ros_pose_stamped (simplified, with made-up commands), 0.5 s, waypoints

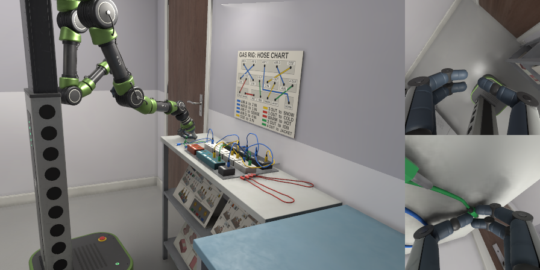R 652 5 856, 34 53 -77, -50 80 33, 0, tips 0 -8 127, 12 13 131, -12 4 128. L 358 341 1058, 11 33 -94, 48 -84 -24, 16, tips 0 17 130, 12 -16 131, -12 -16 130. Base. Camera -301 -1566 1334, 54 80 -24, 83 -55 3
right_pose: {position: {x: 0.6517, y: 0.0051, z: 0.8558}, orientation: {x: -0.212, y: 0.918, z: 0.236, w: 0.239}}
right_gripper: {position: 0.0000}
right_thumb: {thumb_x: 0.0000, thumb_y: -0.0080, thumb_z: 0.1274}
right_index: {index_x: 0.0115, index_y: 0.0128, index_z: 0.1311}
right_middle: {middle_x: -0.0115, middle_y: 0.0038, middle_z: 0.1279}
left_pose: {position: {x: 0.3581, y: 0.3410, z: 1.0578}, orientation: {x: -0.955, y: -0.239, z: -0.093, w: 0.149}}
left_gripper: {position: 0.0161}
left_thumb: {thumb_x: 0.0000, thumb_y: 0.0171, thumb_z: 0.1298}
left_index: {index_x: 0.0115, index_y: -0.0160, index_z: 0.1307}
left_middle: {middle_x: -0.0115, middle_y: -0.0161, middle_z: 0.1305}
base: {forward: 0.0000, left: 0.0000, turn_left: 0.000}

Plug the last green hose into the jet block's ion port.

right_pose: {position: {x: 0.6514, y: 0.0054, z: 0.8735}, orientation: {x: -0.212, y: 0.918, z: 0.236, w: 0.240}}
right_gripper: {position: 0.0001}
right_thumb: {thumb_x: 0.0000, thumb_y: -0.0014, thumb_z: 0.1240}
right_index: {index_x: 0.0115, index_y: 0.0004, index_z: 0.1248}
right_middle: {middle_x: -0.0115, middle_y: 0.0012, middle_z: 0.1265}
left_pose: {position: {x: 0.3584, y: 0.3410, z: 1.0578}, orientation: {x: -0.955, y: -0.239, z: -0.093, w: 0.149}}
left_thumb: {thumb_x: 0.0000, thumb_y: 0.0176, thumb_z: 0.1300}
left_index: {index_x: 0.0115, index_y: -0.0155, index_z: 0.1311}
left_middle: {middle_x: -0.0115, middle_y: -0.0153, middle_z: 0.1309}
base: {forward: 0.0001, left: 0.0000, turn_left: 0.000}
